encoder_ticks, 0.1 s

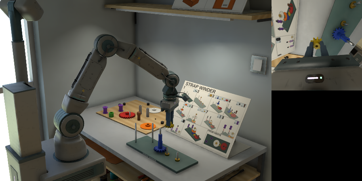R joints 10 24 -13 103 7 53 41, 522 -172 126, 0 0 -100, -92 -38 0, 21. Torso joints 485. Base. Camera -577 -1307 793, 59 75 -30, 79 -62 -1
2162,2326,1896,3217,2127,2656,2516,21,485,0,0,2048

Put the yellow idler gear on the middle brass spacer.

2204,2304,1849,3262,2143,2643,2559,16,485,0,0,2048
